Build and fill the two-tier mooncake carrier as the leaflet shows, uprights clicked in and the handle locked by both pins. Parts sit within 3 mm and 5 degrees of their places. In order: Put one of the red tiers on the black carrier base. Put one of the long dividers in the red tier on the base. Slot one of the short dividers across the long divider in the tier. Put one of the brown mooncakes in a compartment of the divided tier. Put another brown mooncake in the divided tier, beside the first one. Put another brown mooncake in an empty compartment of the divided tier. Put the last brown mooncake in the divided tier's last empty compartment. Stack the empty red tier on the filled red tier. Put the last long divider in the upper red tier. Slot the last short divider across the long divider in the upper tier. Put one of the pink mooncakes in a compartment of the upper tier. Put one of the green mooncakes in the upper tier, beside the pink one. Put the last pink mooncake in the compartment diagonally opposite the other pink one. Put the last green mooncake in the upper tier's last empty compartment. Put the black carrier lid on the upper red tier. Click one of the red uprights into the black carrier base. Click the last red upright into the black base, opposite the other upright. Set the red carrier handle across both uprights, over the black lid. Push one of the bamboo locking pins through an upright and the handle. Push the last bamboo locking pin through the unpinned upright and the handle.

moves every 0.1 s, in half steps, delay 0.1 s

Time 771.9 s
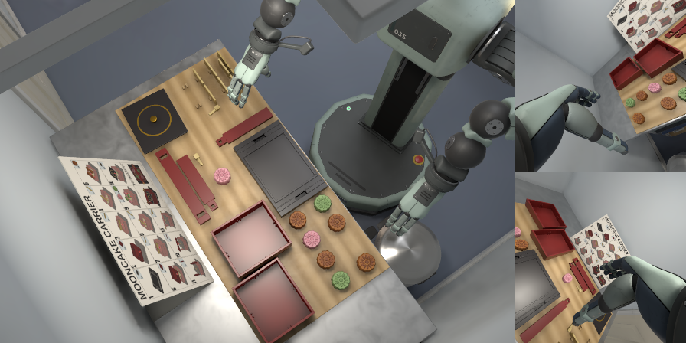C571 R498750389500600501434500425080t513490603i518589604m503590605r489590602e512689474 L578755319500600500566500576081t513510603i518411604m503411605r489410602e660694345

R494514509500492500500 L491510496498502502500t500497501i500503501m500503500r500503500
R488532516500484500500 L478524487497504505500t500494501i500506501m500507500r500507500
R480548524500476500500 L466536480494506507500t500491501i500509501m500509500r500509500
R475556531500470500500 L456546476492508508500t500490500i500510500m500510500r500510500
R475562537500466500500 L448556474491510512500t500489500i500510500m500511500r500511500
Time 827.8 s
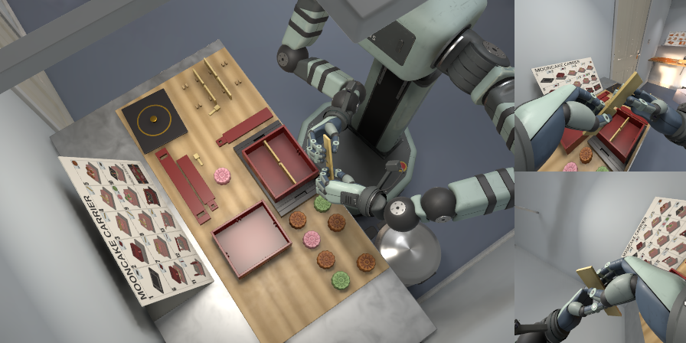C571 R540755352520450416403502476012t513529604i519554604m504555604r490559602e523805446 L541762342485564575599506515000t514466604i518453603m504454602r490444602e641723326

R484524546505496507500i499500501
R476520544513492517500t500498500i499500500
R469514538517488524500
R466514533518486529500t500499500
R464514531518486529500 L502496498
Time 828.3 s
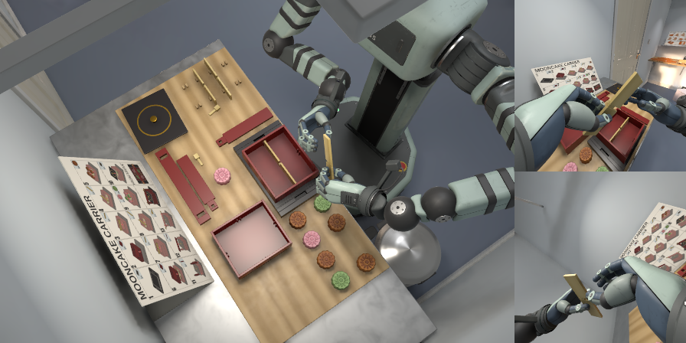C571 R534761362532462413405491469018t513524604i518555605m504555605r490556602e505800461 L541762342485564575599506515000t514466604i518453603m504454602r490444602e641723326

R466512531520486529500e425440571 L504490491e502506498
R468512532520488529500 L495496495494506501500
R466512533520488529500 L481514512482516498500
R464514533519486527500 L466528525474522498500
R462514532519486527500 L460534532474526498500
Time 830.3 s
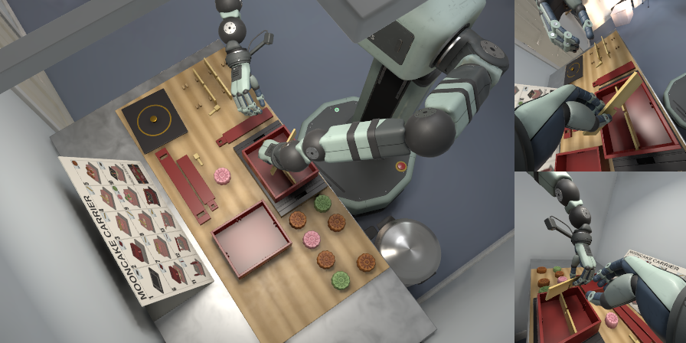C571 R499781393549574454471464411018t513524604i518555605m504555605r490556602e484744508 L511799364525597495578477441000t514466604i518453603m504454602r490444602e575711347

R476514525521486527500 L493550511480520500500e459524530
R476516523520486529500 L499536506486512499500
R477516521520486529500 L502516502
R476516523521488527500
R476518525521488527500e491498484
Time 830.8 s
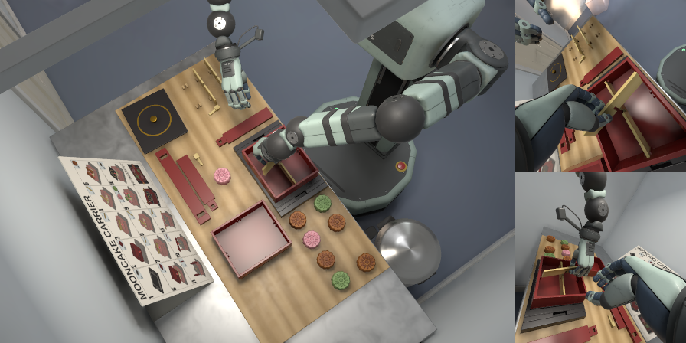C571 R490787402529593477492478403018t513524604i518555605m504555605r490556602e483741506 L509809366525595479570468436000t514466604i518453603m504454602r490444602e569714351

R478518526522486530500 L504498501
R478520524522486530500
R477520521520488529500
R479522520519488527500
R486516517514490520500
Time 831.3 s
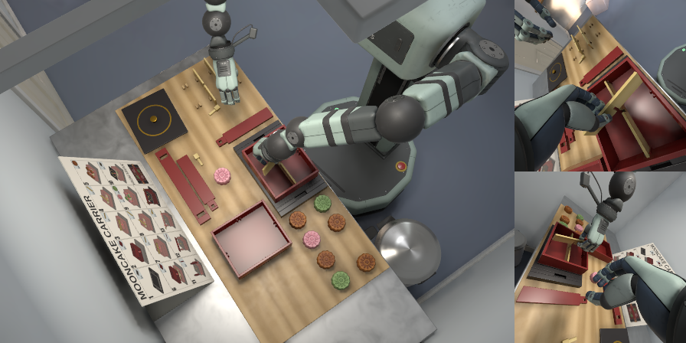C571 R483793408507600495507495400018t513524604i518555605m504555605r490556602e481739502 L509809366525595479570468436000t514466604i518453603m504454602r490444602e569714351

R496506509508496510500
hold
hold
hold
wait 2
R505498497 L505500497
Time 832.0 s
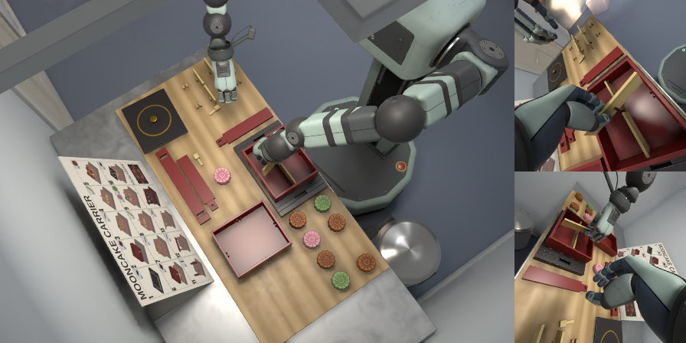C571 R481794410500600501510501400018t513524604i518555605m504555605r490556602e481739501 L509809366525595479570468436000t514466604i518453603m504454602r490444602e569714351

R505498495
hold
L504498499
hold
hold
L502502500498502489500
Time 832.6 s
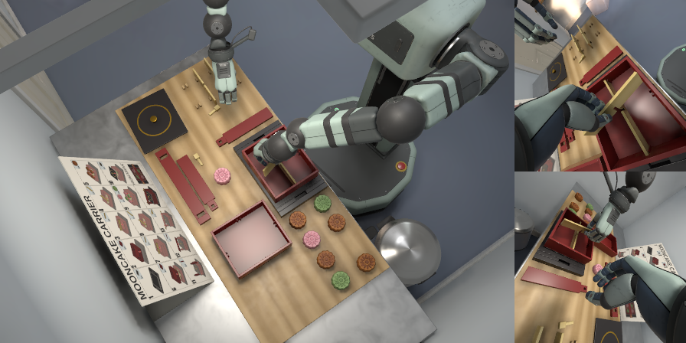C571 R481794409500600501510500400018t513524604i518555605m504555605r490556602e481739500 L509809365525594479570467436000t514466604i518453603m504454602r490444602e570714351

L498504500497502477500
L498506502498500481500
L500508502
L504510501500502500500
L506510499500506500500
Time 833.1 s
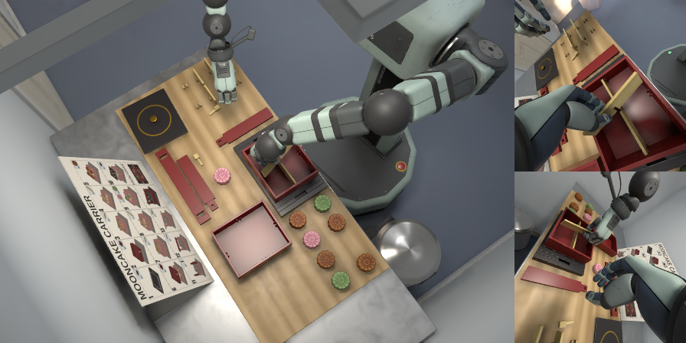C571 R481794409500600501510500400018t513524604i518555605m504555605r490556602e481739500 L509811365535591477565459435000t514466604i518453603m504454602r490444602e564717356

L504506501500512500500
L501502504500518500500
L501502504500520500500
L501502504500520500500
L501500504500524502500
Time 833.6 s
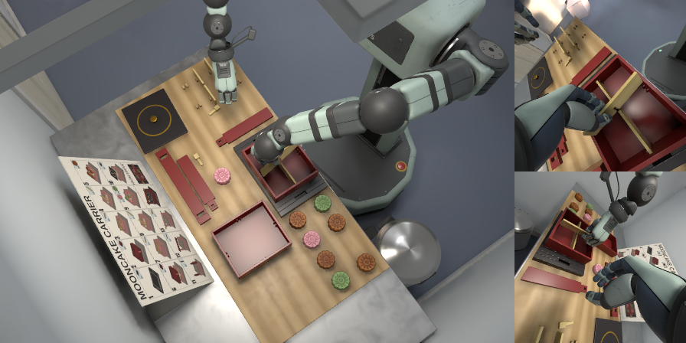C571 R481794409500600500510500400018t513524604i518555605m504555605r490556602e481739500 L508812366531591472552459425000t514466604i518453603m504454602r490444602e562718358

L503500505500528502500
L503502503500520500500
L503504503
L502506498
L505506497
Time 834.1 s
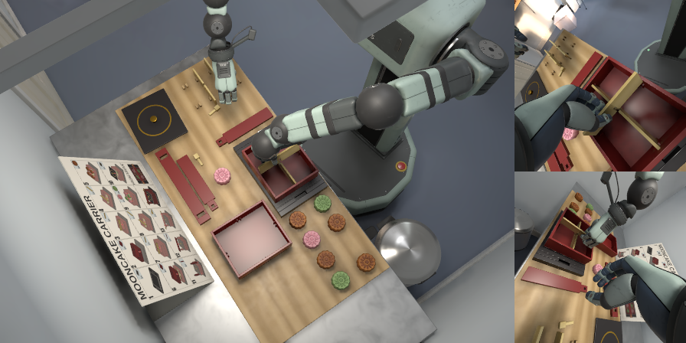C571 R481794409500600500510500400018t513524604i518555605m504555605r490556602e481739500 L508813366528591468543459420000t514466604i518453603m504454601r490444602e561718360

hold
R504498501
hold
hold
L504502499
L505504497
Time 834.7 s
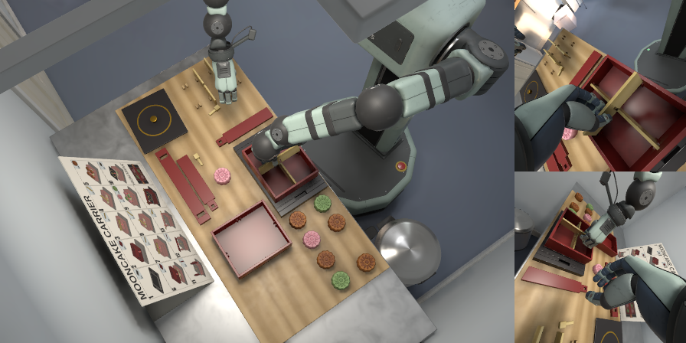C571 R481794410500600500510500400018t513524604i518555605m504555605r490556602e481739500 L508814366528591468544459420000t514466604i518453603m504454601r490444602e561719360

L504504499
L504504501
L501504504
L499502506502500500500
L504500501513500507500
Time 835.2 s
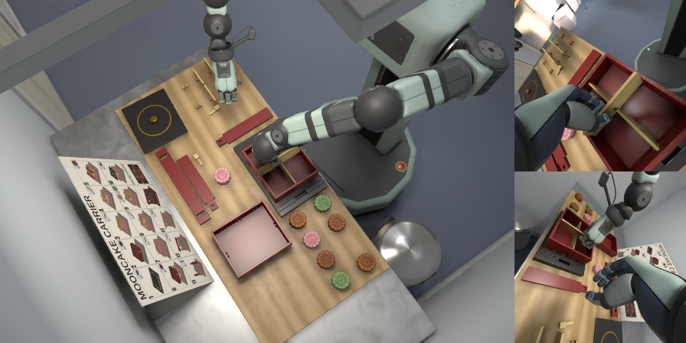C571 R481794409500600501510500400018t513524604i518555605m504555605r490556602e481739500 L508815366528591469544459420000t514466604i518453603m504454601r490444602e561720360

L507498495521500515500
L510500490527500518500
L508502490527500518500
L508504492523500515500
L507504495518500512500
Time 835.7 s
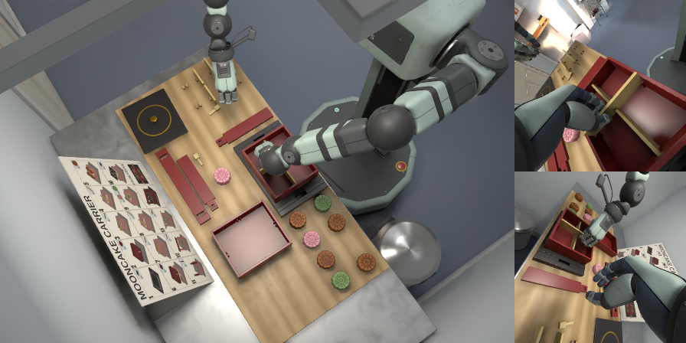C571 R481794409500600501510501400018t513524604i518555605m504555605r490556602e481739500 L509816365515598488547482414000t514466604i518453603m504454601r490444602e569723347

L504506499
L502506498
L502504500
hold
hold
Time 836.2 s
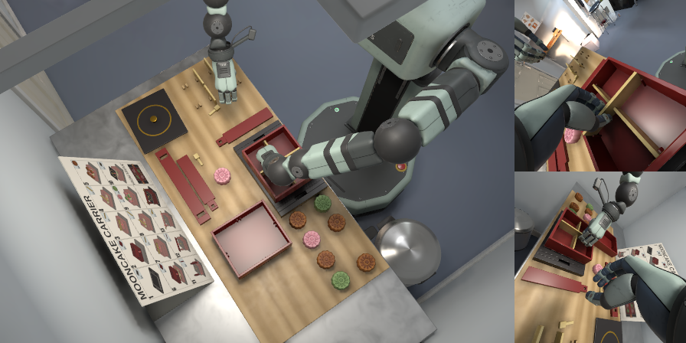C571 R481794410500600500510500400018t513524604i518555605m504555605r490556602e481739500 L509818365511599494548489413000t514466604i518453603m504454601r490444602e570726345

hold
L504502501500502500500
L504508501
L504512501
L504512501
L504510501
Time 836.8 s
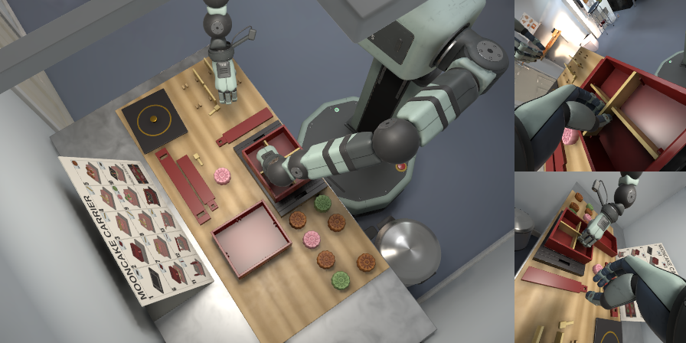C571 R481794409500600501510500400018t513524604i518555605m504555605r490556602e481739500 L509820365511599494547489412000t514466604i518453603m504454601r490444602e569727345

L504508499
hold
hold
L502502500
hold
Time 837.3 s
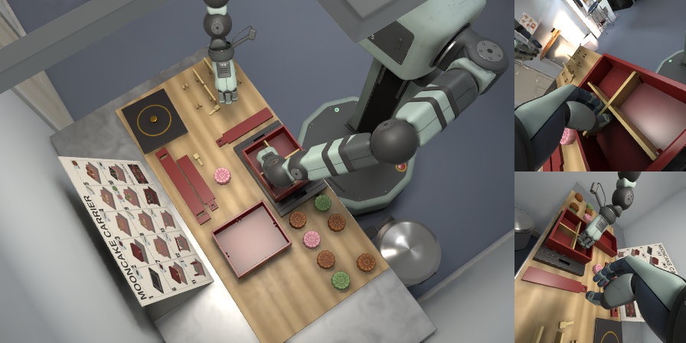C571 R481794410500600500510500400018t513524604i518555605m504555605r490556602e481739500 L509821365511599494547489412000t514466604i518453603m504454601r490444602e569728345

Lt501488495i500506498m500505498
Lt500496498i500502499m500502499
Lt500501500i500499500m500499500
Lr500499500
L504500499i500499500m500499500r500498500
Lt500501500i500499500m500499500r500498500
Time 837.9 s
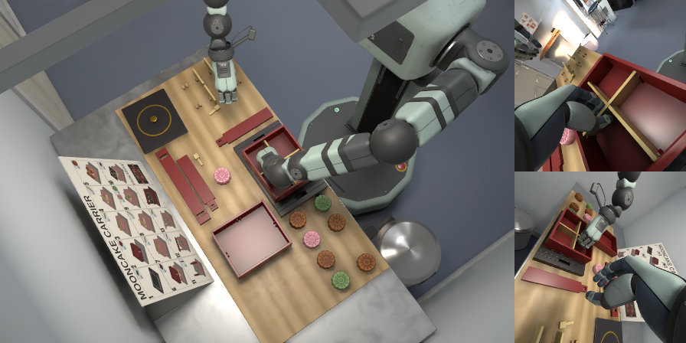C571 R481794409500600501510500400018t513524604i518555605m504555605r490556602e481739500 L509822365511599494547489412003t514468604i518451603m504453601r490443602e569728345

Lt500502500i500497500m500497500r500497500
Lr500499500
Lt500503500m500497501
Lt499505500i500497501m500497502r500502500
L502494500m499497503
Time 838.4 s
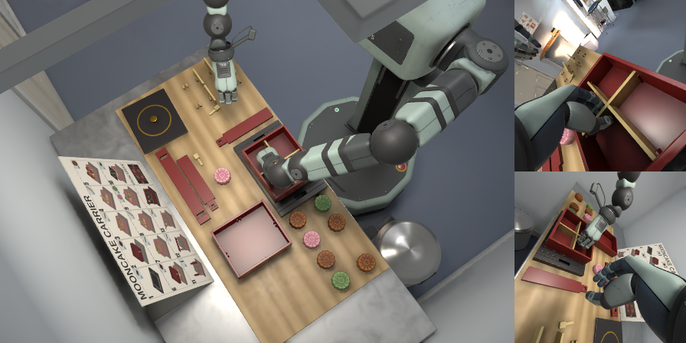C571 R481794409500600501510500400018t513524604i518555605m504555605r490556602e481739500 L509822365511599494547489412009t514471604i518448603m504449602r490441602e569728345

L502474500i500499501r500503500
L504454501500502500500t499502500i500500501r500503500
L509444498500506500500m500500501r500503500e513470497
L512446494502510502500
L510454492502512502500
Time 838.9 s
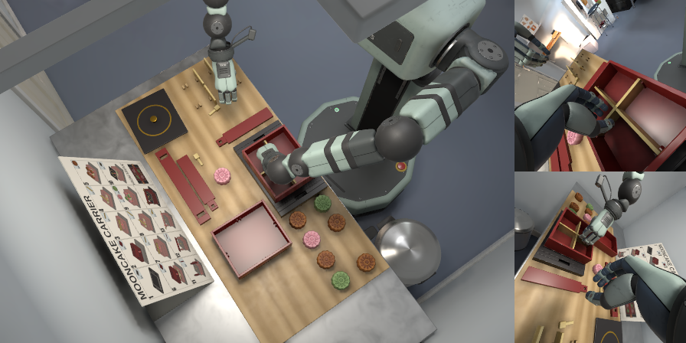C571 R481794410500600501510500400018t513524604i518555605m504555605r490556602e481739500 L510811365510599493543490410016t513475604i518447605m503447605r490445602e572721345

L510464492502510500500
L507480495
hold
hold
Li500499500
Lt500504501i500494501m500502498r500501500
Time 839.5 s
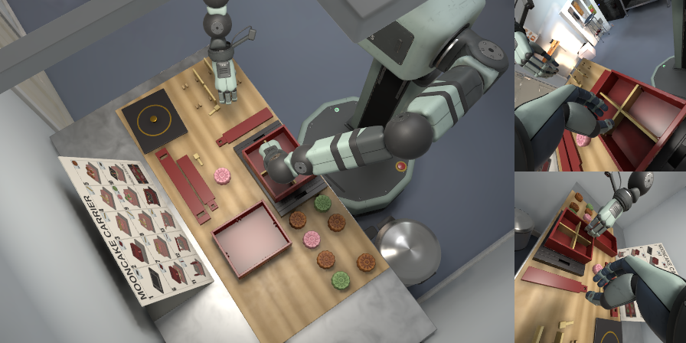C571 R481794409500600501510500400018t513524604i518555605m504555605r490556602e481739500 L511806364510599494539490409016t512475604i518446605m504447605r490446602e573718345

Lt500514502i499483502m500512488r500510494
Lt500526501i496473501m501515474r501519479
Lt500530498i495472497m502513465r502520462
Lt500522497m501505474r501509463
L504498501r501500479
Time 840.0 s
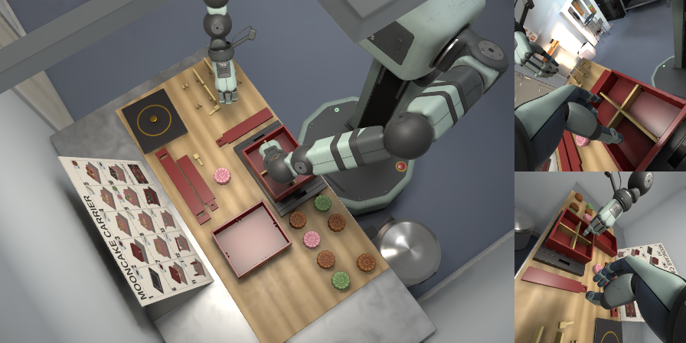C571 R481794409500600501510500400018t513524604i518555605m504555605r490556602e481739500 L511806364510599494539490409053t512506605i513416605m505464569r491468565e573718345

Lm500501495r501500492
Lm500500496r500500496
hold
L505498497t501499500i500501500
L517494487500506502500t500496501i500505500
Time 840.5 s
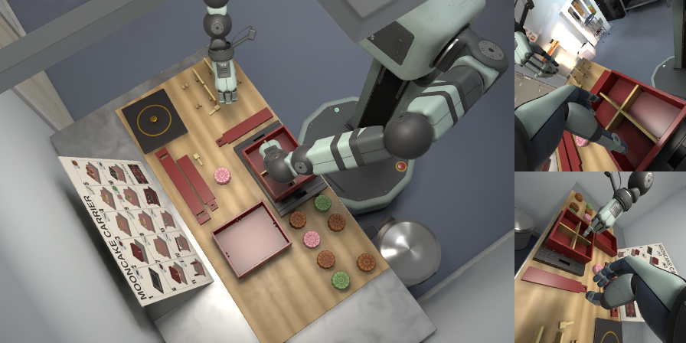C571 R481794409500600501510500400018t513524604i518555605m504555605r490556602e481739500 L511806364510599494539490409057t512510603i513416605m505464563r492467555e574718344

L532492474502510502500t500493501i500507500
L551498456503516503500t500490501i500507499
L568506443503522503500t500494500
L578514433503526505500t500496500i500499499
L584520429503528505500t500496500i499500500
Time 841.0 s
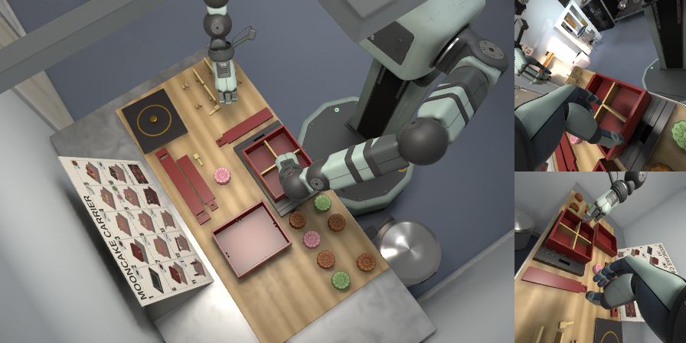C571 R481794409500600501510500400018t513524604i518555605m504555605r490556602e481739500 L527807349505600495521494402042t513499605i513425605m505464563r491467555e581715339

L584524429503528505500t500497500i500504500
L581528430505528503500t500491501i500511500m500500498r500499499
L579532432505528503500t500499500i500499500m500499500r500499500
L576536435503526503500i500496500r500500501
L563534446502522502500m500500501
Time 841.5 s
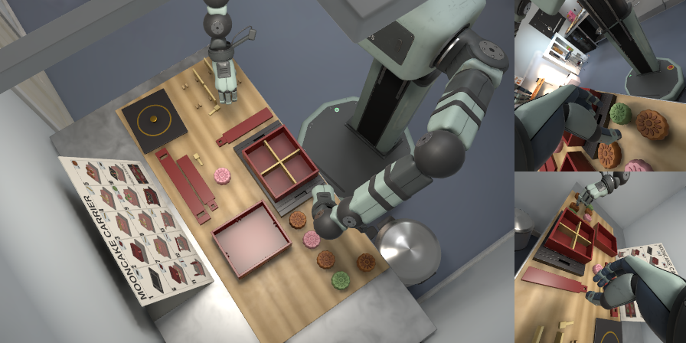C571 R481794409500600501510500400018t513524604i518555605m504555605r490556602e481739500 L546815333501600499498499400037t513495605i512428606m505463562r491466555e587719334

L545528463502516502500t500501500
L525516481500510502500
hold
L502500502500500500500
hold
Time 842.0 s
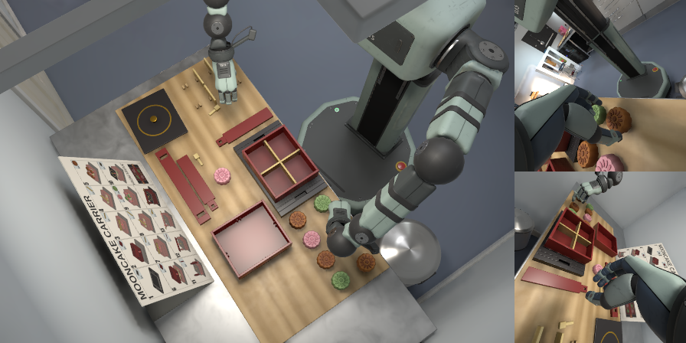C571 R481794409500600501510500400018t513524604i518555605m504555605r490556602e481739500 L552819327500600499490499401038t513496605i513426605m505463563r491466556e587721333

hold
L500512502
L497526503500502500500
L498530502
L502526502
